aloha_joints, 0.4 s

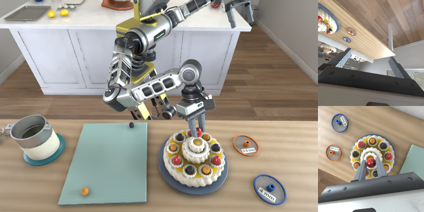R joints 72 58 -41 89 -118 107 39, 517 -423 196, 34 -15 -93, -39 -92 1, 27. L joints 125 38 -81 96 -82 85 -142, 481 105 385, 56 -26 -79, 42 91 0, 110. Torso joints 372. Camera 599 -831 692, -36 62 -70, 86 51 1
[2.176, 0.664, -1.420, 1.679, -1.431, 1.490, -2.472, 1.00, 1.253, 1.020, -0.717, 1.554, -2.067, 1.864, 0.681, 0.25, 0.372]

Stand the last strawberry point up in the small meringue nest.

[2.176, 0.663, -1.420, 1.677, -1.430, 1.490, -2.474, 1.00, 1.255, 1.007, -0.717, 1.544, -2.070, 1.853, 0.676, 0.24, 0.372]
